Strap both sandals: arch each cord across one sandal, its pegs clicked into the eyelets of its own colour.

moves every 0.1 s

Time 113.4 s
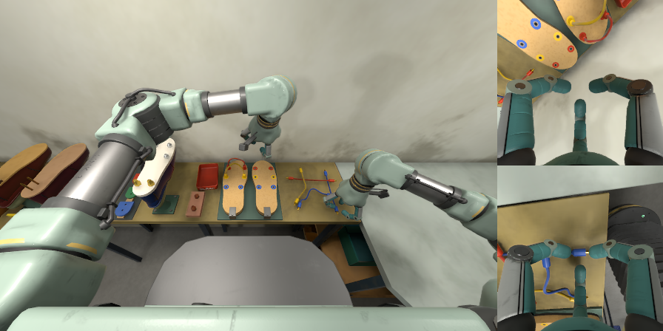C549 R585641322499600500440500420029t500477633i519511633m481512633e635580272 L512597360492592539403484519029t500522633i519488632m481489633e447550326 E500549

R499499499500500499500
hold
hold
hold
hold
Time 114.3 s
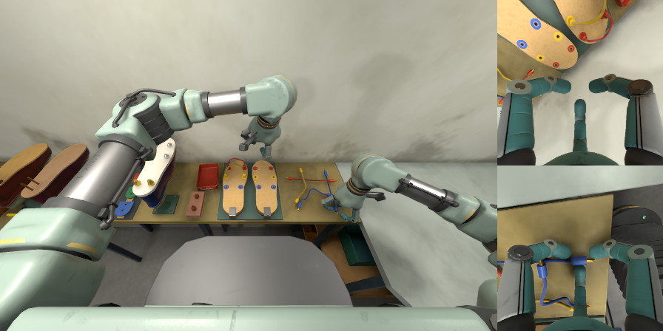C549 R585645322500600500440500420029t500478632i519511632m481512632e634583272 L512597359493592539403484519029t500522633i519488632m481489633e447550326 E500549

hold
hold
Rm499500501
Rt500503501i497498501m503498501
Rt500504501i496498501
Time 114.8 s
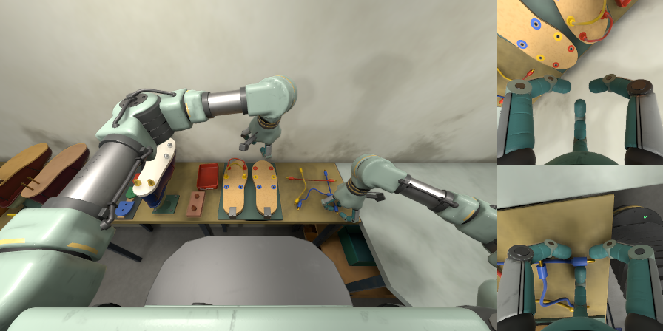C549 R585645322500600500440500420028t500478632i519511632m481512632e635583272 L512597360493592539403484519029t500522633i519488632m481489633e447550326 E500549

Rt500504500m504497500
Rt500504500i496498500m504497500
Rt500503500i496497500m504497500
Rt500503500
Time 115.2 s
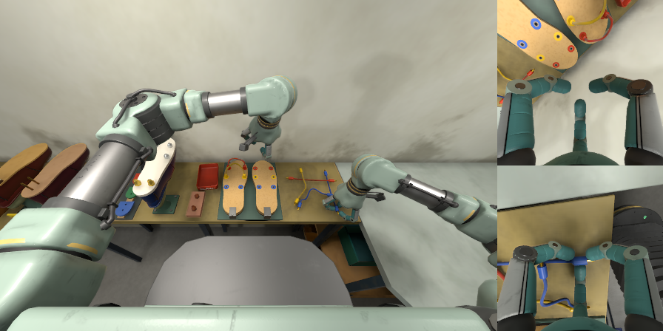C549 R585646322500600500440500420018t500483632i515509632m486509632e635583272 L512597360493592539403484519029t500522633i519488632m481489633e447550326 E500549

Rt500503501i501500501m499500501
Rt500499500i499500500m501500500
Rt500501499i497498498m503498498
Rt500502498i494496496m506496496
